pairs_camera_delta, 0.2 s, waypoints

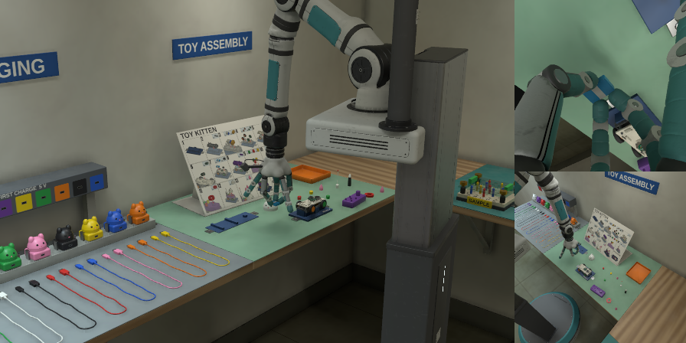R 57 93 2104, 0 95 30, 71 -21 67, 19, tips 0 -18 147, 99 -32 140, 10 14 147, -10 14 146, -98 -32 141. Base. Camera 811, 0 -95 -30

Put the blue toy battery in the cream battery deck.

position x=+24 y=-7 z=+14 rotation rx=+0.0 ry=+17.4 rz=+5.5 grip=-15 thumb thumb_x=+0 thumb_y=+8 thumb_z=-4 index index_x=+1 index_y=+0 index_z=+0 middle middle_x=-3 middle_y=-6 middle_z=-4 ring ring_x=+2 ring_y=-4 ring_z=-3 little little_x=-3 little_y=-1 little_z=-1 | base forward=+0 left=+0 turn_left=+0.0
